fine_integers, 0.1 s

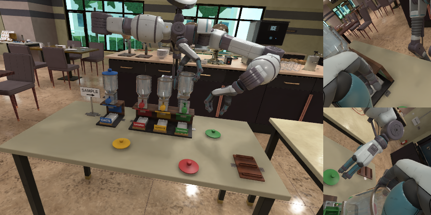R 598 112 1091, 31 -15 -94, 47 88 2, 79, tips 22 8 153, 30 107 154, 6 108 154. L 605 295 919, -2 -8 -100, 39 92 -8, 39, tips 21 -28 153, 30 -87 154, 6 -88 154. Base. Camera 1546 116 1316, -91 -13 -41, -16 98 6
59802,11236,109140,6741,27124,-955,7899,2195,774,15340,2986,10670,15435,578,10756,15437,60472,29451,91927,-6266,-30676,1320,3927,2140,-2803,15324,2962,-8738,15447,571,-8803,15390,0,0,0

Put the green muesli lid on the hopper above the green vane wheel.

57582,11970,107533,6974,27111,-1076,6417,2255,2587,15256,2909,9638,15391,591,10071,15363,60616,30439,87147,-4631,-30991,925,3986,2154,-2762,15330,2959,-8744,15469,572,-8833,15379,-6,4,1
